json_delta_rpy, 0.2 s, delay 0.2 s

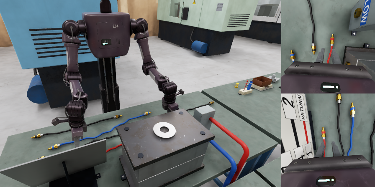R 549 -313 967, 0 -17 -99, -100 -3 0, 24. L 541 247 968, -1 18 -98, 100 -1 -1, 24. Base. Camera 1180 -243 1586, -79 35 -51, 40 92 1

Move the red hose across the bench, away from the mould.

{"right": {"position": {"x": -1.2, "y": 0.1, "z": 0.7}}, "left": {"position": {"x": -1.2, "y": 0.1, "z": 0.7}}}
